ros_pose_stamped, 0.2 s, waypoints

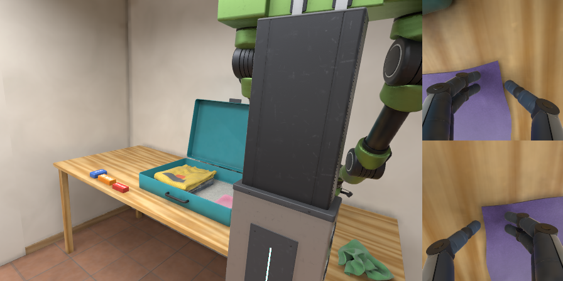R 623 -45 30, -4 0 -100, -100 2 4, 38, tips 0 -28 146, 12 27 147, -12 27 147. L 630 179 29, -3 1 -100, 95 -30 -3, 39, tips 0 29 146, 12 -27 147, -12 -27 147. Base. Camera -706 -159 636, 80 55 -23, 57 -82 6
right_pose: {position: {x: 0.6231, y: -0.0446, z: 0.0297}, orientation: {x: 0.699, y: -0.715, z: -0.012, w: 0.015}}
right_gripper: {position: 0.0383}
right_thumb: {thumb_x: 0.0000, thumb_y: -0.0284, thumb_z: 0.1459}
right_index: {index_x: 0.0115, index_y: 0.0273, index_z: 0.1470}
right_middle: {middle_x: -0.0115, middle_y: 0.0267, middle_z: 0.1468}
left_pose: {position: {x: 0.6304, y: 0.1786, z: 0.0291}, orientation: {x: -0.806, y: -0.592, z: 0.010, w: 0.013}}
left_gripper: {position: 0.0388}
left_thumb: {thumb_x: 0.0000, thumb_y: 0.0286, thumb_z: 0.1456}
left_index: {index_x: 0.0115, index_y: -0.0273, index_z: 0.1465}
left_middle: {middle_x: -0.0115, middle_y: -0.0272, middle_z: 0.1468}
base: {forward: 0.0000, left: 0.0000, turn_left: 0.000}

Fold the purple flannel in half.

right_pose: {position: {x: 0.6230, y: -0.0446, z: 0.0192}, orientation: {x: 0.699, y: -0.715, z: -0.012, w: 0.014}}
right_gripper: {position: 0.0380}
right_thumb: {thumb_x: 0.0000, thumb_y: -0.0283, thumb_z: 0.1458}
right_index: {index_x: 0.0115, index_y: 0.0274, index_z: 0.1469}
right_middle: {middle_x: -0.0115, middle_y: 0.0268, middle_z: 0.1468}
left_pose: {position: {x: 0.6307, y: 0.1789, z: 0.0188}, orientation: {x: -0.806, y: -0.592, z: 0.009, w: 0.012}}
left_index: {index_x: 0.0115, index_y: -0.0272, index_z: 0.1465}
left_middle: {middle_x: -0.0115, middle_y: -0.0270, middle_z: 0.1468}
base: {forward: 0.0001, left: 0.0000, turn_left: 0.000}
